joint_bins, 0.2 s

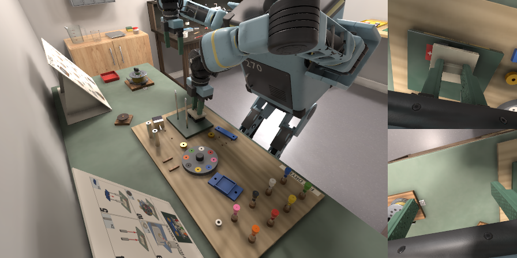R joints 151 70 -95 128 -66 103 -119, 362 -310 231, 0 0 -100, 1 100 0, 110. L joints 144 4 -117 104 106 -57 91, 425 -43 69, 7 -8 -99, 1 100 -8, 27. Torso joints 383. Base. Camera 800 510 522, -42 -65 -64, -83 56 -3

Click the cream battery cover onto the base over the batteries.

128 128 128 128 128 128 128 255 126 126 129 123 130 126 125 0 128 128 128 128
